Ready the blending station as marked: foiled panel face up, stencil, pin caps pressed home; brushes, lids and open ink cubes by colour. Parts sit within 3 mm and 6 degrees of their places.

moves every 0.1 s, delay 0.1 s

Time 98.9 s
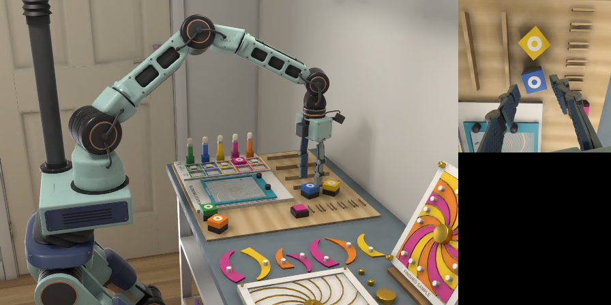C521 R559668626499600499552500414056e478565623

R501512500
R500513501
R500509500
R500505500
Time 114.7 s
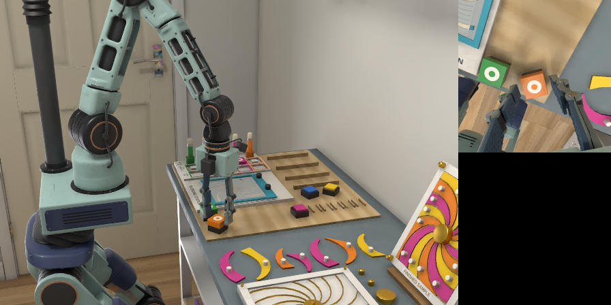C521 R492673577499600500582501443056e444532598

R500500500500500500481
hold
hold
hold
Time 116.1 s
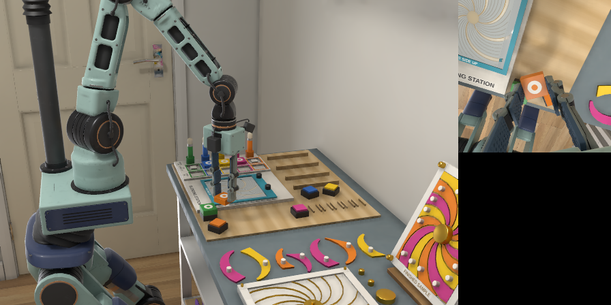C521 R498664598499600499573500432039e437532605

R516500564501512499500e505511534
R517500564501512499500e506513535
R516501562501512500500e506516534
R517501563502512500500e506519534
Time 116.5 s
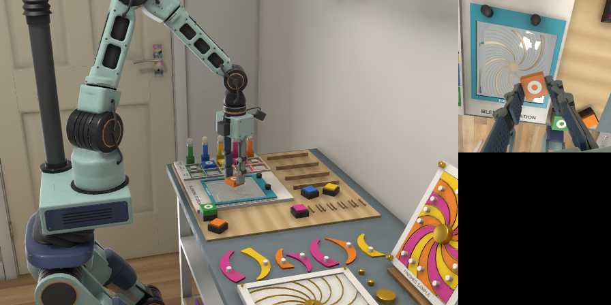C521 R505664626499600498560499420039e439538621

R517500564502512499500e505521535
R516500563501511499500
R517500564501512500500
R517501563501512500500
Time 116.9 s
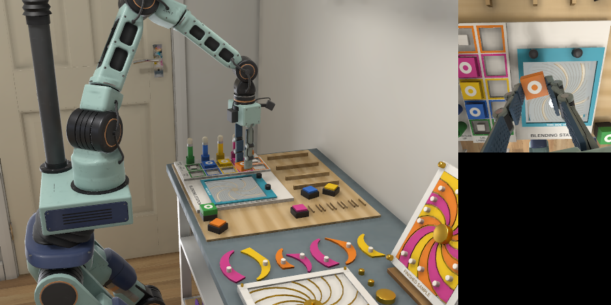C521 R512664650499600499547499412039e441545633

R516501562501511499500
R515504556501510499500
R513509546501509500500
R509517528e508524517
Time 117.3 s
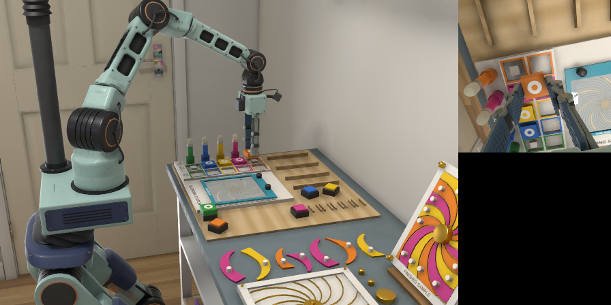C521 R519665677499600498531498405039e446558647

R504522512501502499500
R502514502
hold
hold
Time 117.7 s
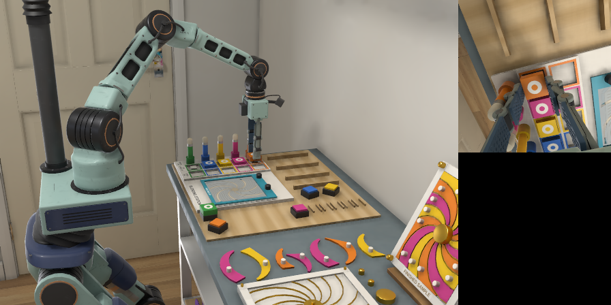C521 R522672685500600499527499404039e448566652

R500500499
hold
hold
R500503500
R500506500500501500500
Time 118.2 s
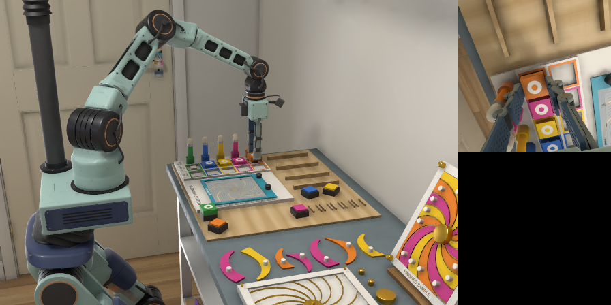C521 R521672685500600499527499404039e448566652

R500507500
R500506500
hold
R500501500
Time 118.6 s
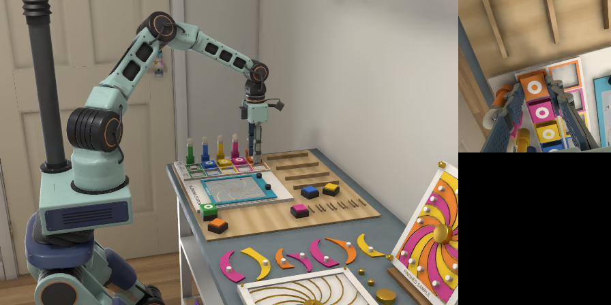C521 R521675685500600499526499403039e449567652

hold
hold
R500500500501500500510
R500500500500500500504
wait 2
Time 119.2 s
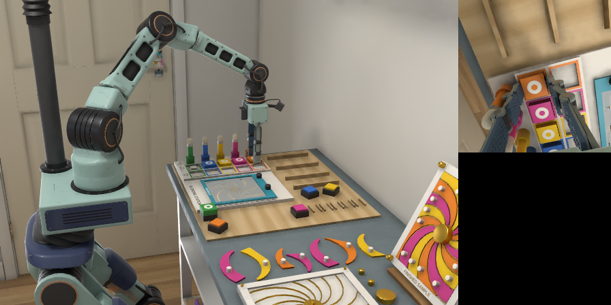C521 R521675685500600499526499403044e449567652

hold
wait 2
R500487499
R498475495500500501500
R491474476500499502500
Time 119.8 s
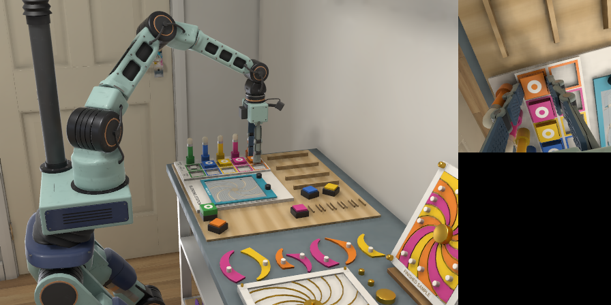C521 R521671684499600499526499403044e448564651

R483480455499499503512
R478486442499499504500e487468475
R477493439499499505500e489473475
R476497438498499506500
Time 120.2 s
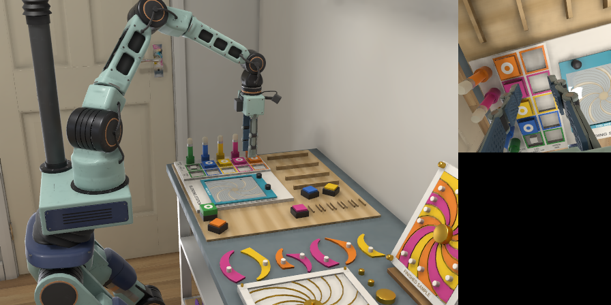C521 R515663668496600499527500404054e444553643

R477497437497499505500
R477496439497499505500
R476496437497499505500
R476496436498499505500
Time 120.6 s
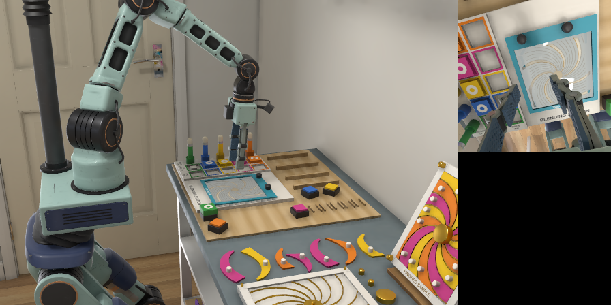C521 R503661638488599496529500404056e439541626

R477497437498499505500e496486474
R477497437497499506500e496489477
R477497438497499506500e497490477
R480501445498499504500e500493481
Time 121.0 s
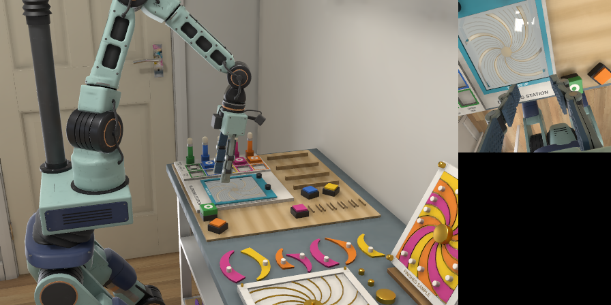C521 R492660610481598494530501405056e437535614

R483507454498499504500
R489516471
R496522487498500501500
R499515496
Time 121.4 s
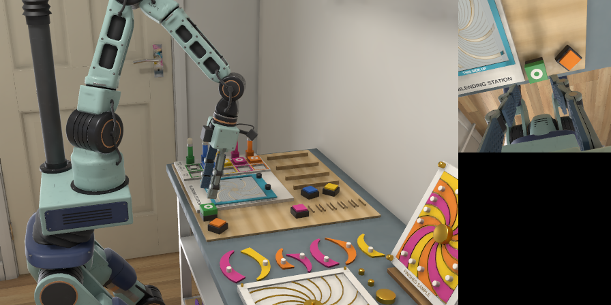C521 R486663595476597494531501405056e440534611

R500505499
hold
hold
R501506500
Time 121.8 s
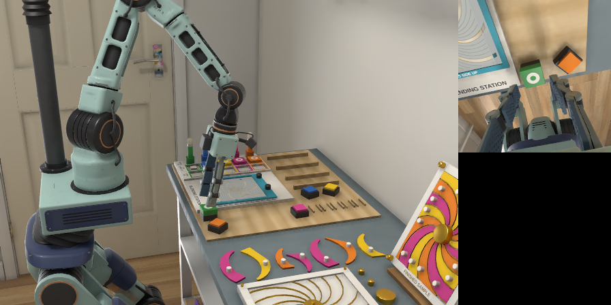C521 R485667594476597492531500405056e442536614

R501512500
R500512500
R500509500
R500505500
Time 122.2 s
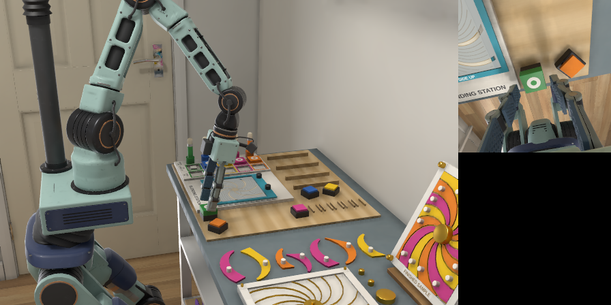C521 R485671594476597492531500405056e446538616

R500502501
hold
hold
R500500500500500500481
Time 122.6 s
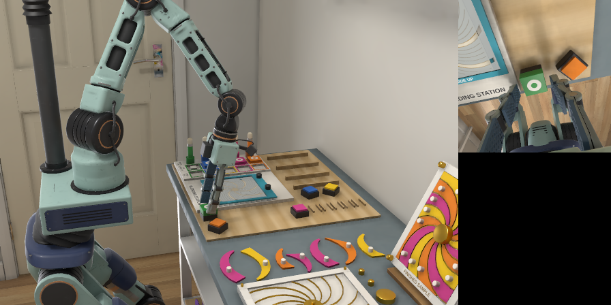C521 R485672594476597492531500405056e446538616

hold
hold
hold
hold
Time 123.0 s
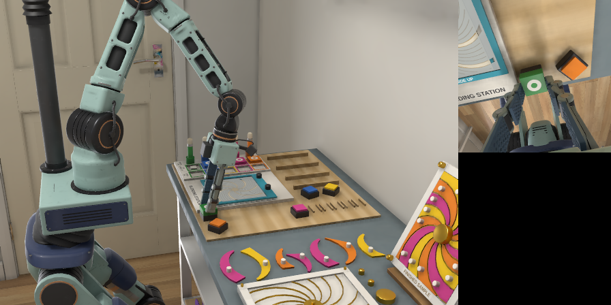C521 R485672594476597492531500405039e446538616

hold
R500489500
R499478505
R495477525
R491484546500501500500e477495504
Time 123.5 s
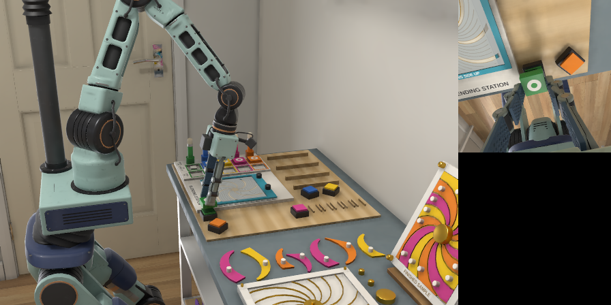C521 R485666596477597493531500405039e442536614

R489492557
R488498561500501501500
R488500562
R488501562501502500500
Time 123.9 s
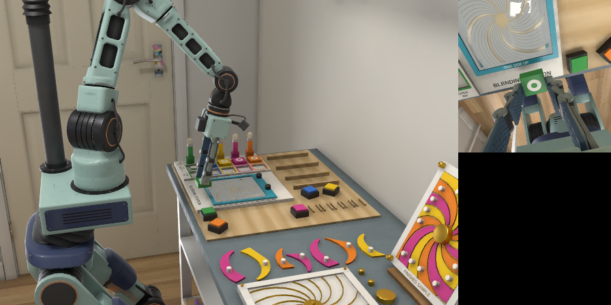C521 R480663624476597491530499404039e433536620

R488500562e490508521
R488500561e491511523
R488501561501501500500e493512524
R489501561e494514525
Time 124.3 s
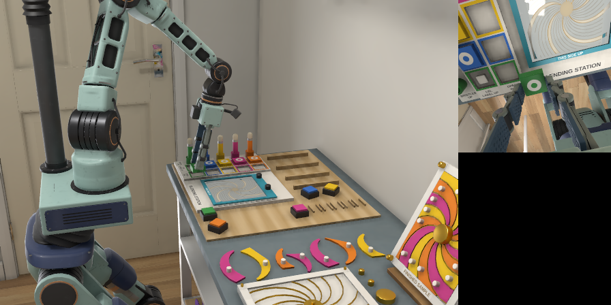C521 R476663648477597492528498404039e429539627

R491505554502501500500e496515523
R492510544
R495516527501501500500
R498520511
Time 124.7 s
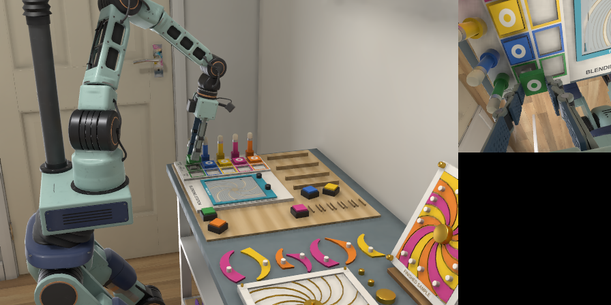C521 R472666670477597492527499404039e427545638

R500514502
hold
hold
R501500499
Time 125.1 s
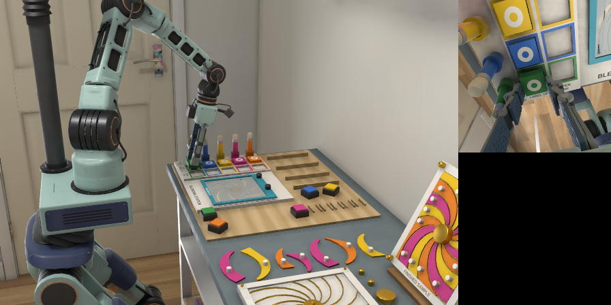C521 R472671671477597493526499404039e428548642

hold
hold
R500503500
R500506500
R500507500
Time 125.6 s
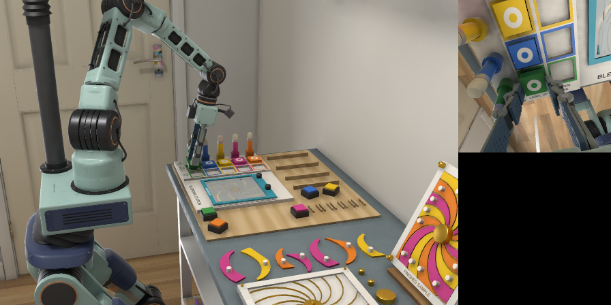C521 R472672671477597493526499404039e428548642

R500506500
R500504500
hold
hold
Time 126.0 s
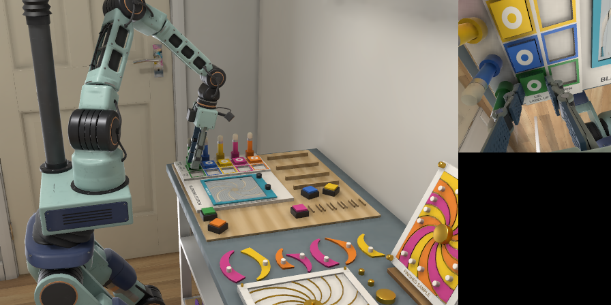C521 R472674671477597493526499404040e429549643

R500500500500500500510
R500500500500500501504
hold
hold
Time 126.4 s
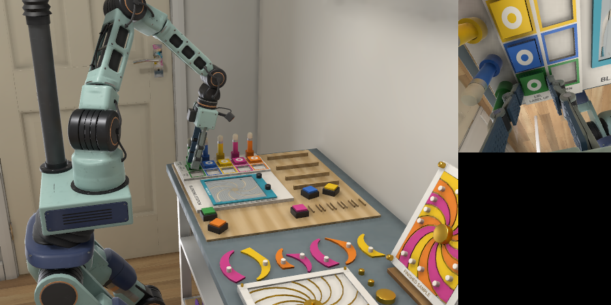C521 R472674671476597493526500404044e429550643

hold
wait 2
R500489500
R503477497500500499500
R517475484501500498500
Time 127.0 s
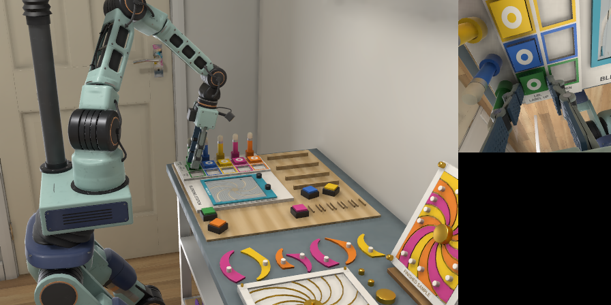C521 R472672671476597493526499404044e429549642

R533481469501500497512e507490486
R543488460501499497500
R545495458501499497500
R547499456501499496500
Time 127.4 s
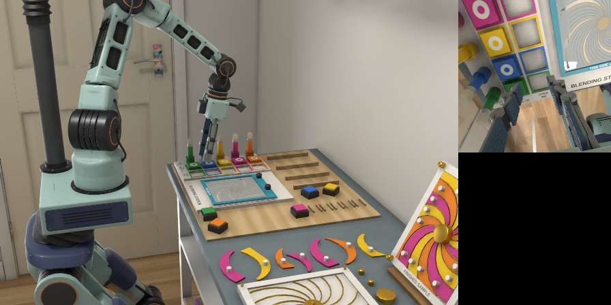C521 R486663657480598495527500404055e434544634

R546500456500499495500
R545499457500499495500e522503494
R546499457501499496500e524505494
R546499457501499496500e526506492
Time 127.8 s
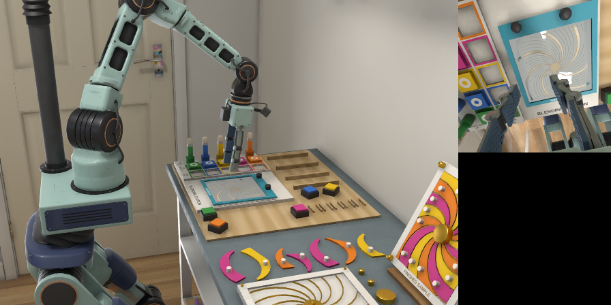C521 R506663638486599496528500404056e445545630

R546499457501499495500e527507491
R546499457501499495500
R546499457501499495500
R546499457501499496500
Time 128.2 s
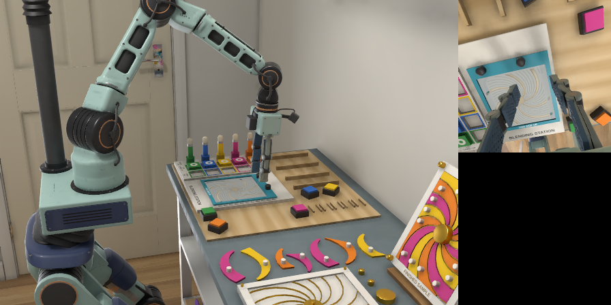C521 R527663618492600498530501405056e458548625

R545500457501499496500
R540505462500500496500
R533510469500500496500e524515491
R519517483
